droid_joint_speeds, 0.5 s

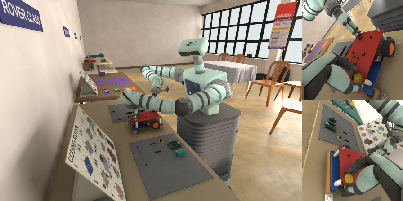R joints 100 62 -79 136 79 -70 78, 423 -41 104, 0 -1 -100, 67 74 -1, 22, tips 9 21 104, 21 55 105, 7 57 106. L joints 92 37 -56 64 146 -106 -39, 583 54 107, 0 2 -100, 46 89 1, 28, tips 13 -19 105, 20 -60 105, 5 -59 106. Torso joints 136. Base. Camera 794 930 560, -31 -88 -35, -94 34 -1

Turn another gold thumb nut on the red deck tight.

[-0.20, -0.10, 0.22, -0.67, 1.70, 0.10, -3.17, 0.67, 0.005, 0.000, 0.000, 0.000, 0.004, 0.000, -0.001, 0.001, -0.002, -0.07, 0.50, -0.23, 1.02, -1.33, 1.25, 1.87, 0.65, 0.004, -0.005, 0.001, -0.001, 0.002, 0.000, 0.000, 0.000, 0.000, 0.000, 0.000, 0.000, 0.000]
